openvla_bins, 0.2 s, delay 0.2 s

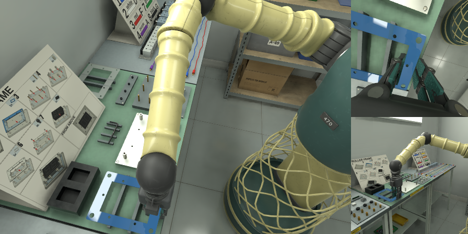R -55 261 655, -7 63 78, 97 21 -8, 28. Base. Camera 1568, 6 -63 -77

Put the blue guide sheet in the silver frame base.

129 111 113 128 128 127 41 128 128 128
